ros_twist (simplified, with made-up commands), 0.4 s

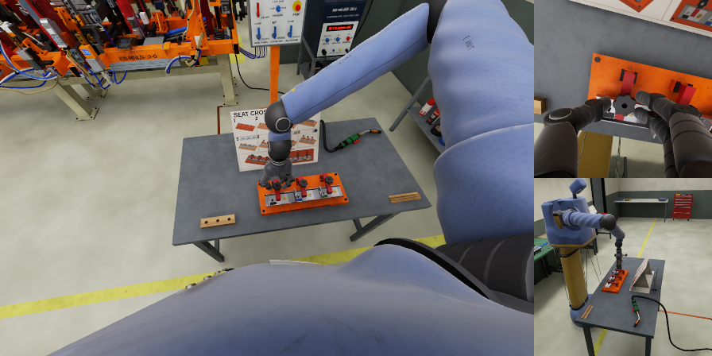R 534 -113 107, 0 0 -100, 16 -99 0, 38, tips 0 -31 177, 15 29 178, -15 30 178. Base. Head -8 58. Camera 125 -15 843, 52 -7 -85, -14 -99 0

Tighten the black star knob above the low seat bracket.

twist: {linear: {x: -0.004, y: -0.002, z: 0.000}, angular: {x: 0.00, y: 0.00, z: 1.82}}
gripper: {position: 0.038}
thumb: {thumb_x: 0.000, thumb_y: 0.000, thumb_z: 0.000}
index: {index_x: 0.000, index_y: 0.000, index_z: 0.000}
middle: {middle_x: 0.000, middle_y: 0.000, middle_z: 0.000}
cmd_vel: {linear: {x: 0.000, y: 0.000}, angular: {z: 0.000}}
head: {pan: 0.00, tilt: 0.00}
